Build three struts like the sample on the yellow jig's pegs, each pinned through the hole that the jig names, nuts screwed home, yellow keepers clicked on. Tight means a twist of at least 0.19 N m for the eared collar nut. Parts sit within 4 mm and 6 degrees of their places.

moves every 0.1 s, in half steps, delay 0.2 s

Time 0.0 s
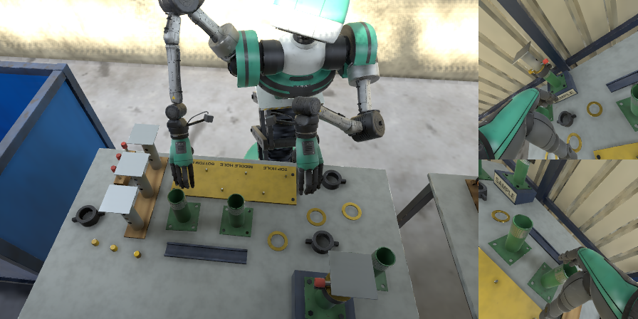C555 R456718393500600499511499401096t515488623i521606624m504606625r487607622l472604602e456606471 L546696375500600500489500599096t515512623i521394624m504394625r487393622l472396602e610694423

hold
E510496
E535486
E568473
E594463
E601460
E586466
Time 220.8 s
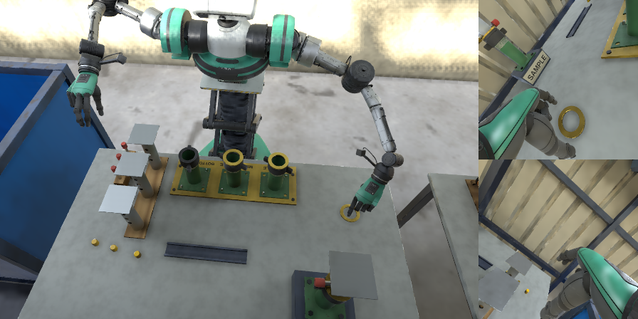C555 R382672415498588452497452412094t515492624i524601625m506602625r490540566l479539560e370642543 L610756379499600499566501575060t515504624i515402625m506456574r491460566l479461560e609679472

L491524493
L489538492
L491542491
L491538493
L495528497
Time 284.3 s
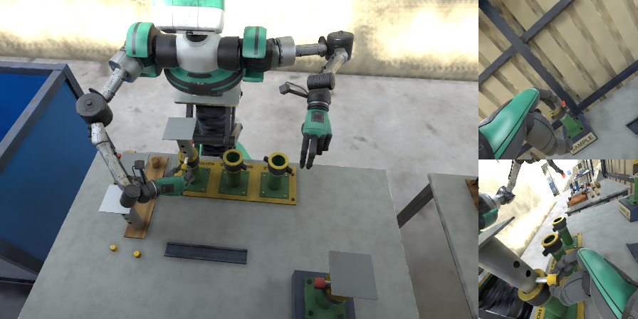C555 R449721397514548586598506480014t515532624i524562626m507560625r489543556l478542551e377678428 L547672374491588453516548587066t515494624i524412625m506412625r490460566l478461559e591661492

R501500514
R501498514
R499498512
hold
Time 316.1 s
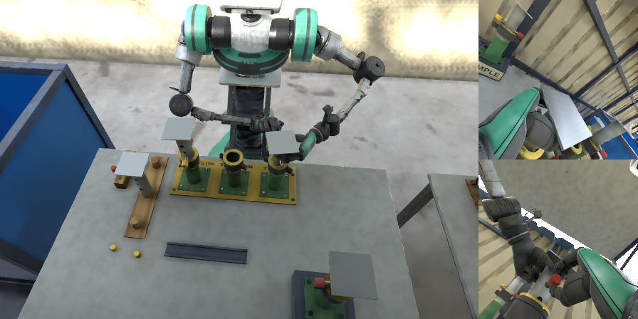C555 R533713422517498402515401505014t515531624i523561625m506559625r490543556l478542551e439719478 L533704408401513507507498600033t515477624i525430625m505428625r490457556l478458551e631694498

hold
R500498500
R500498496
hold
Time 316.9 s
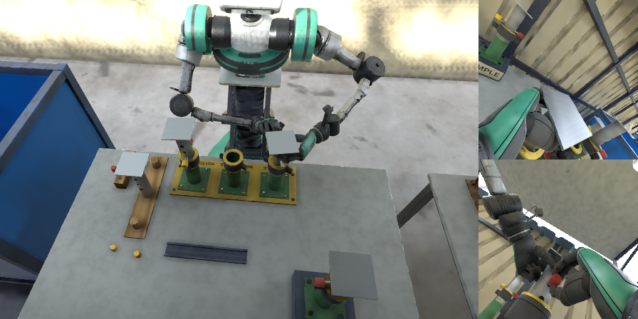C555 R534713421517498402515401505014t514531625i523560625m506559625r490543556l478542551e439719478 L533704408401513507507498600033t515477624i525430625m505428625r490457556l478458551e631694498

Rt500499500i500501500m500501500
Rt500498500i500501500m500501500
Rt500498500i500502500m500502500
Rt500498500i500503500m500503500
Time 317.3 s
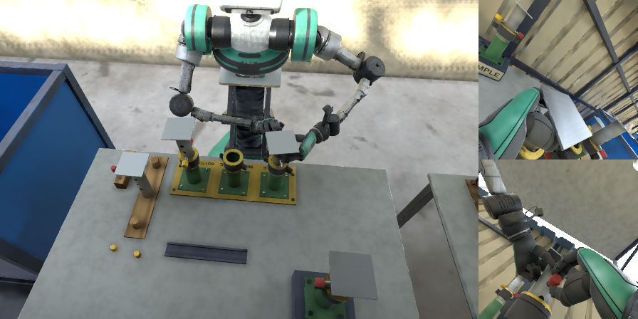C555 R533713421517498402515401505017t514529625i524562625m506560625r490543556l478542551e439719478 L533704408401513507507498600033t515477624i525430625m505428625r490457556l478458551e631694498

Rt501495500i500506500m500507500r500499501l500499501 Lt509463485i497518494
Ri500506500m500508500r500499502
Ri500505500r500498506l501498505
Rt501499500r500499505l501499503
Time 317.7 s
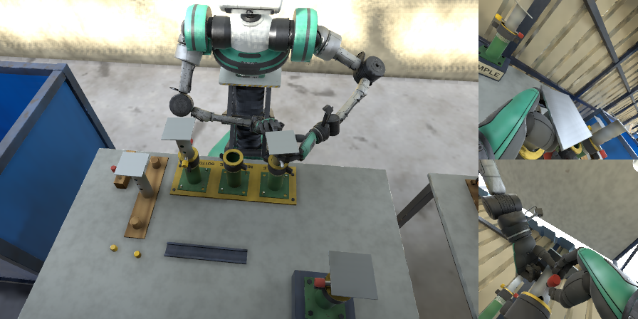C555 R533713421517498402515401505027t514524625i524567625m506566625r490542557l478541551e439719478 L533704408401513507507499600033t515477624i525430625m505428625r490457556l478458551e631694498

Rm500501501r500499503l501499506
Rr500498503l500499504
Rr500498503l500499504
Rr500499503l500500502
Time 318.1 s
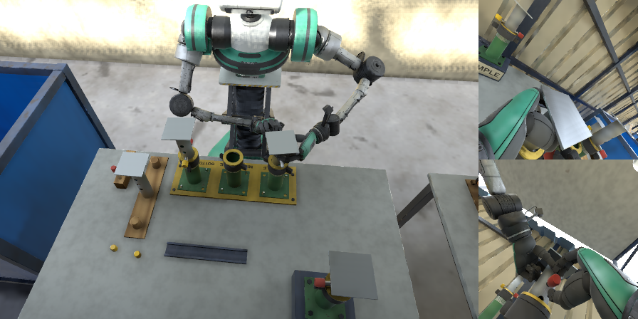C555 R533713421517498402515401505031t515523625i524569625m506570625r490540562l479540557e439719478 L533704408401513507507499600033t515477624i525430625m505428625r490457556l478458551e631694498

hold
Rr500501501
Rr500501501
Rr500501501
R499498510e500496496
R498498522
R497498540 L500496502500504498500i497519494
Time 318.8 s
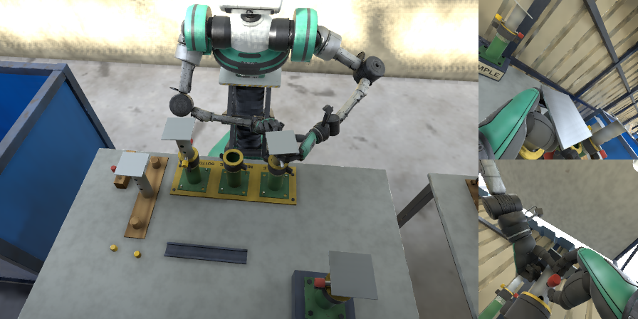C555 R533713421517498402515401505031t515523625i524569625m506569626r490540565l478539559e439718477 L533704408401513507507499600033t515477624i525430625m505428625r490457556l478458551e631694498

R495500557 L500502502500508498500
R493500559 L500508502500512498500
R494498547e493506511 L500512502500514498500
R497498530 L502512500502516498500
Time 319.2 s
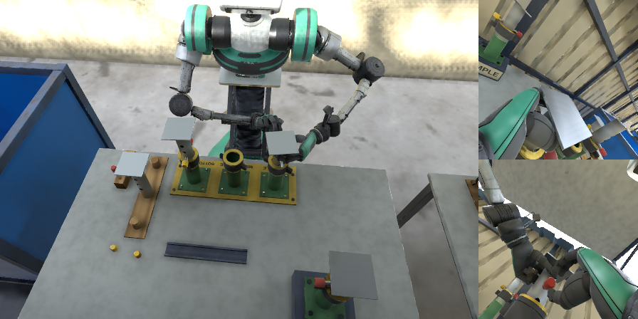C555 R533713430517498402515401505031t515523625i524569625m506569626r490540566l478539559e437720481 L533705409402514511511498599033t515477624i524430625m505429625r490457556l478458551e630696497

R499498516 L502512500502516498500
L502514500500514498500
L500514502500512498500
L500512502
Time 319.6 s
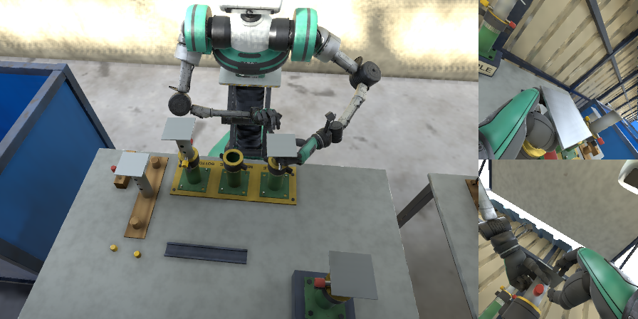C555 R532713435517498402515401505031t515523625i524569625m506569626r490540566l478539559e436721481 L533708409403514522522498598033t515477624i524430625m505429625r490457556l478458551e627700495

L500510502
L500506502
L500502502
hold
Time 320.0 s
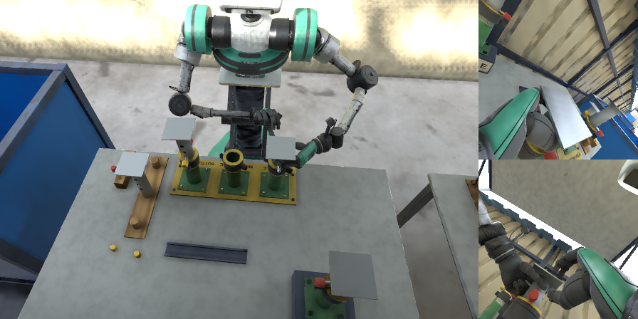C555 R532713435517498402515401505031t515523625i524569625m506569626r490540566l478539559e436721481 L533712409404514526526497597033t515477624i524430625m505429625r490457556l478458551e625702494

hold
L500500502500500500500t506472491i498515496m500514495
Lt502490498i499505499m500505499
Lt500501500i500499500m500499500
Lt500501500i500499500m500499500
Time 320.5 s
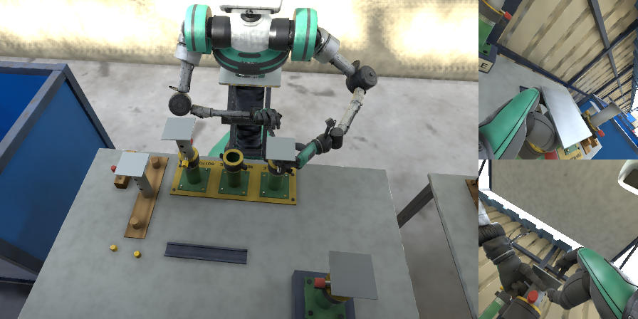C555 R532713435517498402515401505031t515523625i524569625m506569626r490540566l478539559e436721481 L533712409404514526526498597033t516477624i524430625m505428625r490457556l478458551e625702494

L500500502t500501500i500498500m500498500
Lt501501500i500498500m500498500
Lt501506500i500494500m500495500r500501501l500501501
Lt501512500i500488500m500490500r500501502l500501502
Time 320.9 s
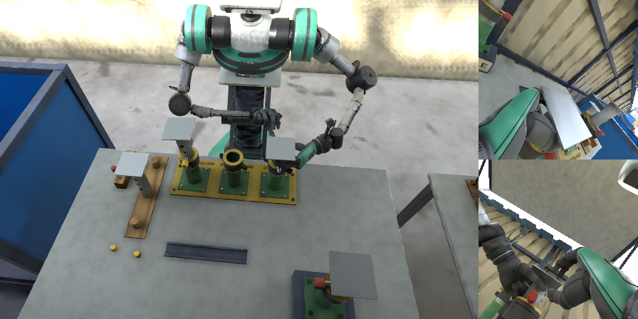C555 R532713435517498402515401505031t515523625i524569625m506569626r490540566l478539559e436721481 L533712409404514526526498597039t515480624i524427625m505426626r490457556l478458551e625702494

Lt500514500i500481499m501487499r500502506l500501506
Lt499510500i499482499m501491499l501502506
Lt499504500i499487499r500503506l501501509
Lm500499500r500501505l501501508
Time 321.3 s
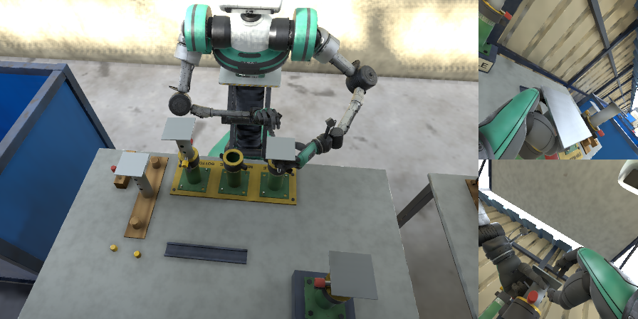C555 R532713435517498402515401505031t515523625i524569625m506569626r490540566l478539559e436721481 L533712409404514526525498597067t515493624i524409625m506413625r490459561l478460555e625702495

Li500502500l501500507
Li500507501l500500502
Li501508501r500499502l500500499
Li500506501
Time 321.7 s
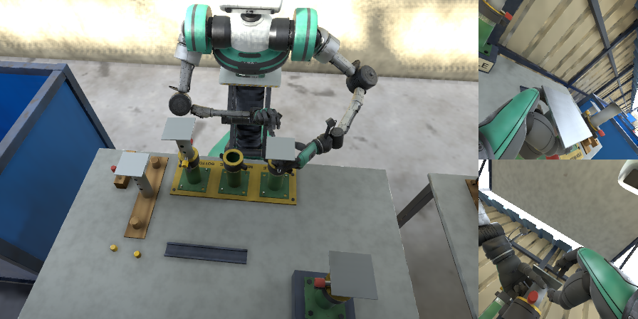C555 R532713435517498402515401505031t515523625i524569625m506569626r490540566l478539559e436721481 L533712409404515525525498597069t515494624i523407625m506412625r490460565l479461563e625702495

Lr500499502l500500498
hold
R497498510 L506498499l500500498
R496498528 L524494494r500500502
